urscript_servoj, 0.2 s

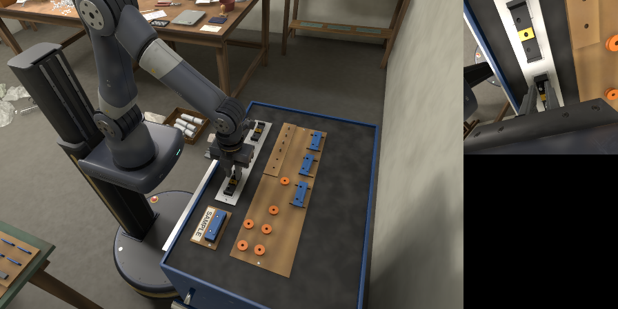R joints 2 26 99 0 54 87, 450 -15 28, 0 0 -100, 100 1 0, 18. Torso joints 541. Base. Camera 679 -470 678, -30 60 -74, 92 38 -7
servoj([0.0395, 0.4589, 1.7340, -0.0001, 0.9502, 1.5257])
rq_move(212)
set_torso([0.541])
set_base([0.000, 0.000, 0.0000])

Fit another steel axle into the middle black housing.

servoj([0.0397, 0.4503, 1.7292, -0.0005, 0.9630, 1.5257])
